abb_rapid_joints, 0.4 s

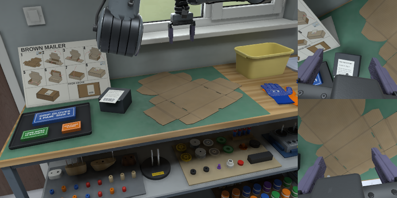R joints 27 -13 -24 60 -2 -90 29, 534 13 1060, 0 0 -100, 0 -100 0, 94. L joints -15 16 -2 112 -15 -64 -8, 451 293 1077, 53 6 -85, -46 -82 -34, 94. Torso joints 731. Base. Camera -547 375 1376, 86 -15 -49, -20 -98 -6
T_ROB_R: MoveAbsJ [27.2,-13.3,-24.3,60.4,-1.6,-90.5,29.2], vmax, fine, tool0;
T_ROB_R: g_MoveTo 94.0;
T_ROB_L: MoveAbsJ [-15.0,16.3,-1.7,112.3,-15.5,-64.1,-7.6], vmax, fine, tool0;
T_ROB_L: g_MoveTo 94.0;
Set_torso [731.5];
Set_base [0.0,0.0,0.0];

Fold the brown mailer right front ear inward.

T_ROB_R: MoveAbsJ [27.2,-13.4,-24.2,60.3,-1.7,-90.3,29.1], vmax, fine, tool0;
T_ROB_L: MoveAbsJ [-10.9,17.8,-19.0,107.7,-29.9,-59.4,6.0], vmax, fine, tool0;
